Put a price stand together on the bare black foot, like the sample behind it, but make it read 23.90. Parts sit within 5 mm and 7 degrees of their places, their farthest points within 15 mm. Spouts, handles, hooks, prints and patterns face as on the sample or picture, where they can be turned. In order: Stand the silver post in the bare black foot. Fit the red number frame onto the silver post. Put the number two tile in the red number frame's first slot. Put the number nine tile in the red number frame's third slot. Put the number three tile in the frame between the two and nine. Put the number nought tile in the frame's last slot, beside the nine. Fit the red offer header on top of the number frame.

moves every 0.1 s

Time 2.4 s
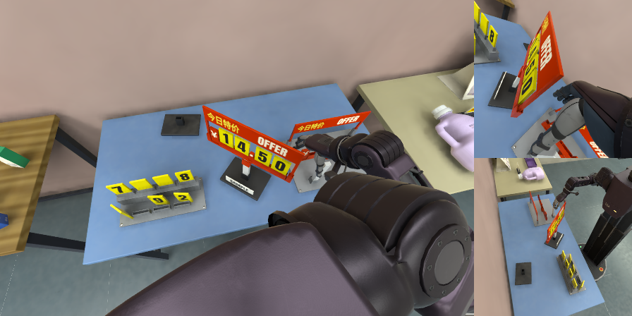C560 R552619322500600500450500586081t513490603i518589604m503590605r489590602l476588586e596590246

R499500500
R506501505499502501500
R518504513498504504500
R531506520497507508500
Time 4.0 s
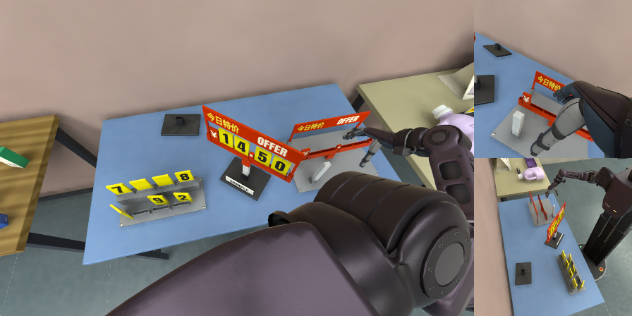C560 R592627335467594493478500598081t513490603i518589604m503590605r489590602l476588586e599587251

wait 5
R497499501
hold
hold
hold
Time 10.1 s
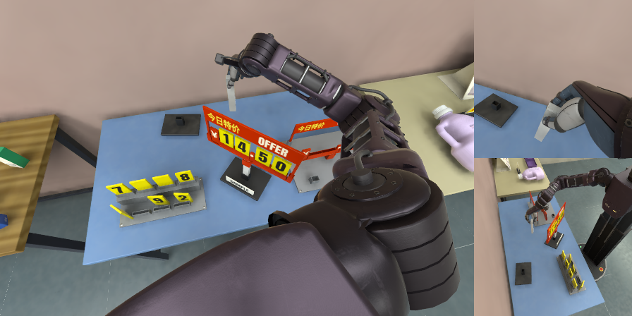C560 R497601379465594504501497600009t513528605i517550606m503549605r490563602l477564592e570579323

R499499499
hold
hold
hold
hold
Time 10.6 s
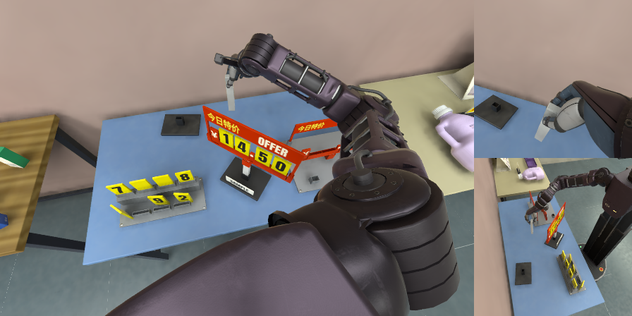C560 R497601380465593504501496600009t513528605i517550606m503549605r490563602l477564592e570579323

R500499497
hold
hold
hold
hold
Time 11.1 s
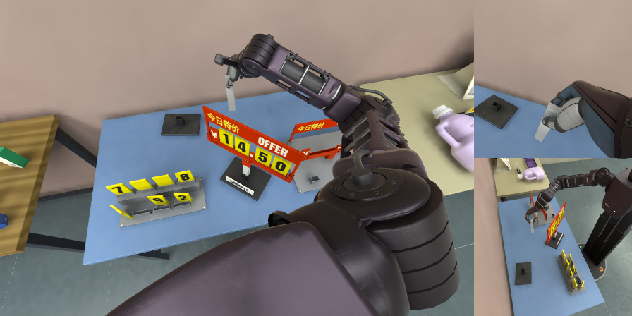C560 R497601379465593504501496600009t513528605i517550606m503549605r490563602l477564592e571579323

Re505487504
R499499499e510474507
Re511468508
Re508471507
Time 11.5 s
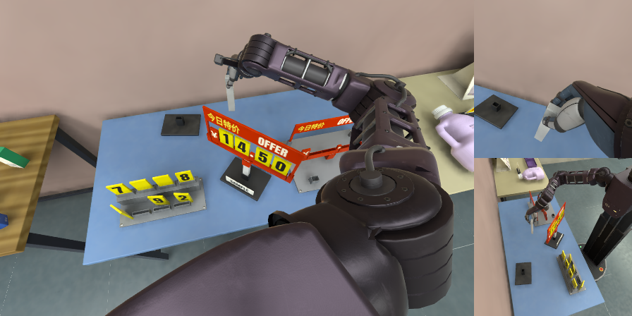C560 R497601379465593504501496600009t512528605i517550606m503549605r490563602l477564592e573571325

Re507472506
Re506473505
Re503474505
Re503475504
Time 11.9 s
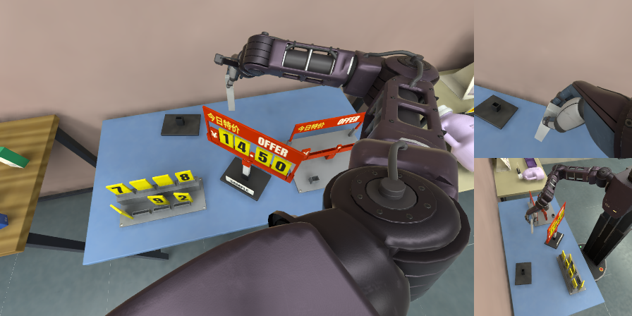C560 R497601379465593505501496600009t512528605i517550606m503549605r490563602l477564592e575560328

Re500478504
Re499478504
Re500477503
Re499477503
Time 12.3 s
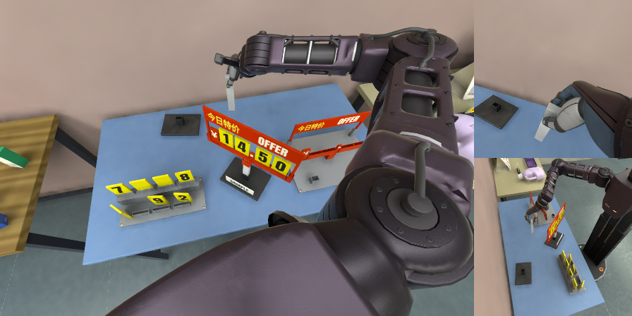C560 R497601379464593504501496600009t512528605i517550606m503549605r490563602l477564592e575551329

R499500498e496478504
hold
hold
hold
hold
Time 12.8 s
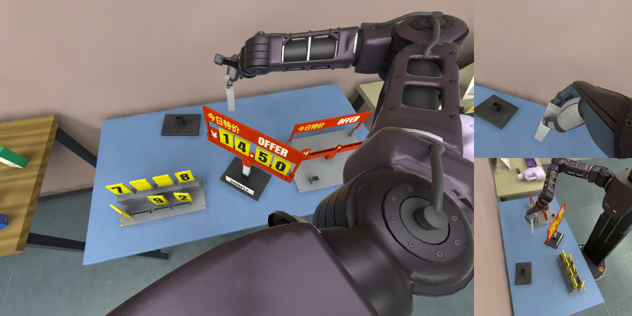C560 R496601379465593504501496600009t512528605i517550606m503549605r490563602l477564592e574545330

hold
hold
hold
R500499499
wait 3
B505499500
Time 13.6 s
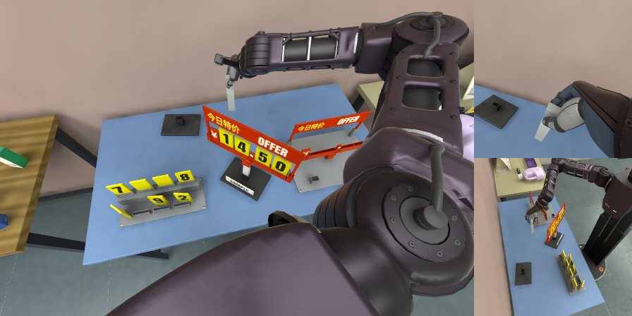C560 R497601379465593504501496600009t512528605i517550606m503549605r490563602l477564592e574545330

B516498500
B531496500
B543494499
B552492499
